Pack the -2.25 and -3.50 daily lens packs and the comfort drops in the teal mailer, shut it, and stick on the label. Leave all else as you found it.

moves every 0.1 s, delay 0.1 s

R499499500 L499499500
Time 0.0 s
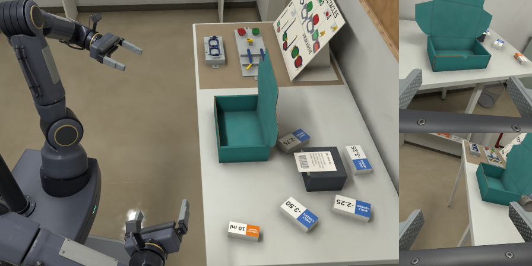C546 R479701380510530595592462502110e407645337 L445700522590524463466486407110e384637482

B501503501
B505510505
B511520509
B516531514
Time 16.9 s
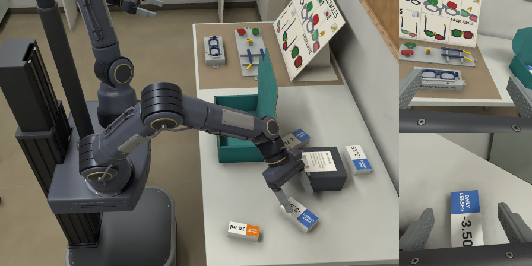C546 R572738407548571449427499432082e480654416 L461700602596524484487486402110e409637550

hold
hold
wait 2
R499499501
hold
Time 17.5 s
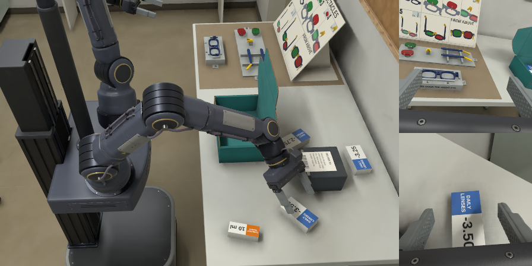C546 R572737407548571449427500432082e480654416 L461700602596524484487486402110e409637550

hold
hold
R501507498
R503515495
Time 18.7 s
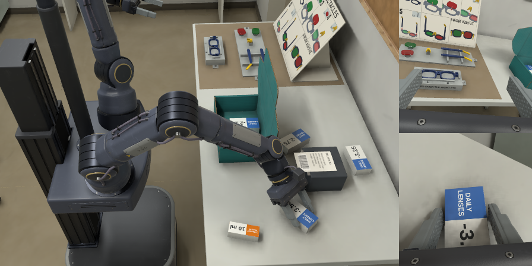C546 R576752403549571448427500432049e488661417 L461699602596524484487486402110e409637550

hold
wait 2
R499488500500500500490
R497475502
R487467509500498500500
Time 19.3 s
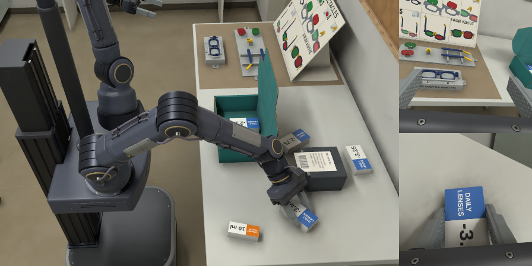C546 R576749403549571448427500432049e486659416 L461700602596524484487486402110e409637550

R476468517501496501500
R467476525502494501500
R462486530502493500500
R460490533502492500500
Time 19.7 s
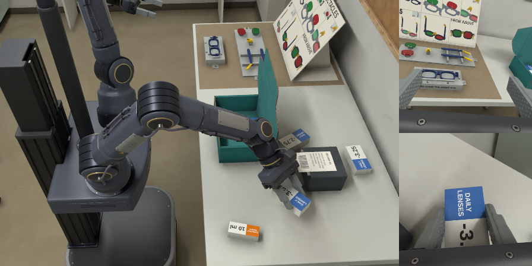C546 R565737411552572453432501427048e473649415 L461699602596524484487486402110e409637550

R461491536503491501500
R464490539503490501500
R469490542502488501500
R476489545501486500500
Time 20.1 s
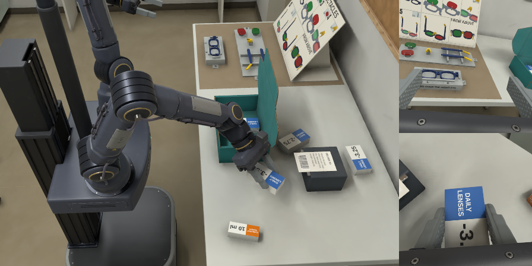C546 R549733428558573464443504418048e461643415 L461699602596524484487486402110e409637550

R481488549501485500500
R487488552501484500500
R491489553500483500500
R495491553499483500500
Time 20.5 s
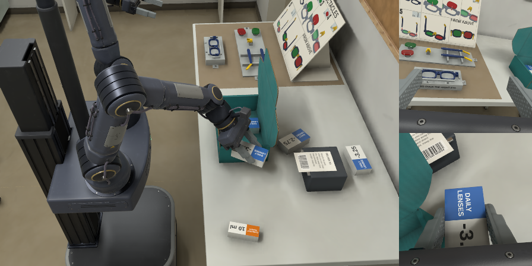C546 R542728450564573479464505407048e458641417 L461700603596524484487486402110e409637550

R497494553499483499500
R498497555499484499500
R499501554499485499500
R500503553498486498500
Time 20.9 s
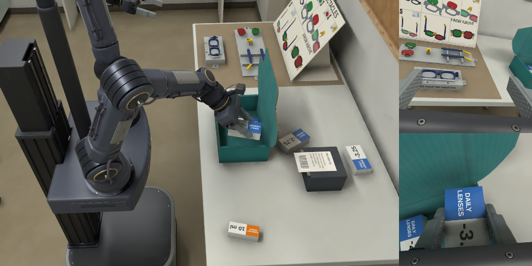C546 R541726473568573493488503401048e463642424 L461700603596524484487486402110e409637550

R502504551498487498500
R506506540498491499500
R509506525499495499500
R506504512
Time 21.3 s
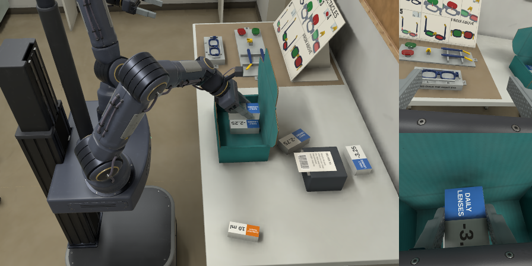C546 R544729494570571502504499400048e471646433 L461700603596524484487486402110e409637550

hold
hold
hold
hold
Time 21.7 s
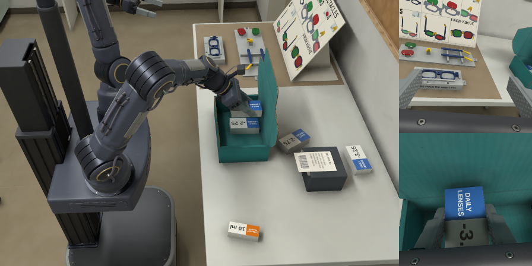C546 R544729495570571503505500400048e472646434 L461700603596524484487486402110e409637550

hold
R500499498
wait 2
R499499498
hold
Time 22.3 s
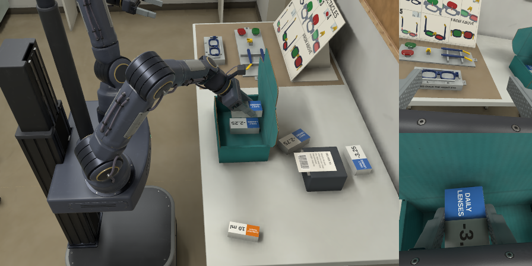C546 R544729494570571503505500400048e472646434 L461700603596524484487486402110e409637550

R499499499
R499503500
R499509500501499500500
R499517500
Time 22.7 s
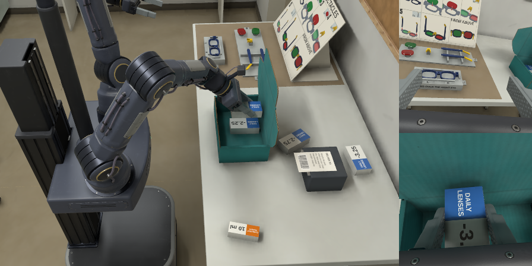C546 R544731495570571504505500400048e472647434 L461700603596524484487486402110e409637550

R499525499
R499526499
R499520499
R499512499500500500510
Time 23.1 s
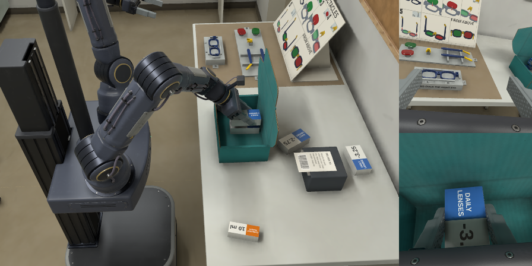C546 R544742495570571504505500400048e476650438 L461700603596524484487486402110e409637550

R498506499500500500509
R499502499
hold
hold
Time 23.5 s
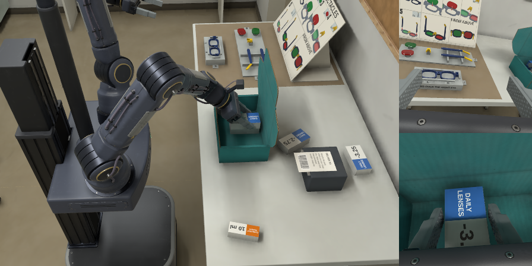C546 R544743495570571504505500400057e477650439 L461700603596524484487486402110e409637550

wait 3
R499491499
R498481498
R492470493
R486465484500501500500
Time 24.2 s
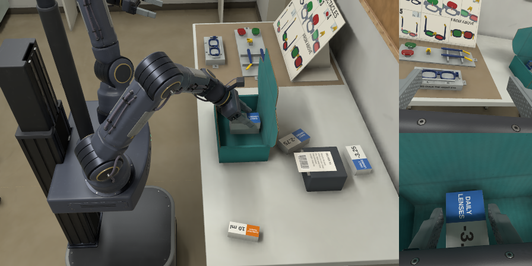C546 R544738494570571504505500400057e473647435 L461700603596524484487486402110e409637550

R487473467500502502500
R492486452500503504509
R496495444501503504500
R496499442501504504500
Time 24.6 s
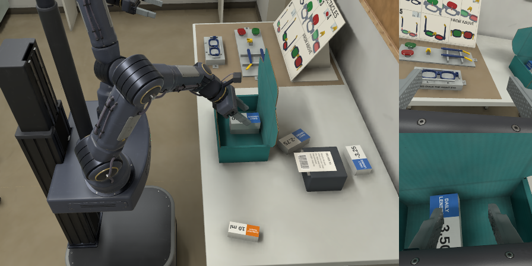C546 R539728476568574502502501400057e462642421 L461700603596524484487486402110e410637551

R496501442500504504500
R496503444500503503500
R495503444500504502500
R494503445500504502500
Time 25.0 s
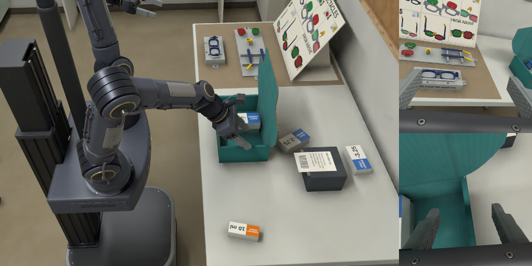C546 R538729451564577499496501400066e450640410 L461699602596524484487486402110e410637551

R494503444500504502500
R493503445500504502500
R492502445500504502500
R492501444499505502500
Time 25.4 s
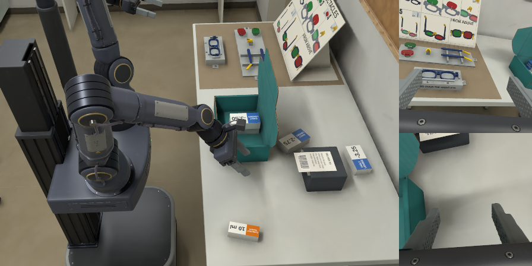C546 R535731430562578496491502400066e439640405 L461699602596524484487486402110e410637551

R492501444499505501500
R492501445500505501500
R491502443500505501500
R492504448499504500500
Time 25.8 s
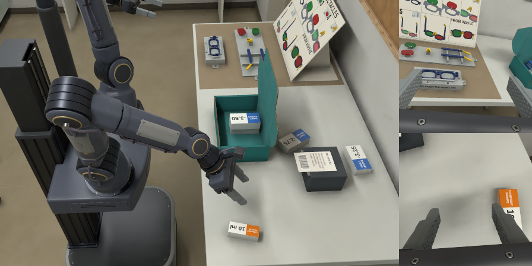C546 R531732403560580491483501401066e432640404 L461699602596524484487486402110e409637551

R497512462499503500500
R502519482
R503514493
hold
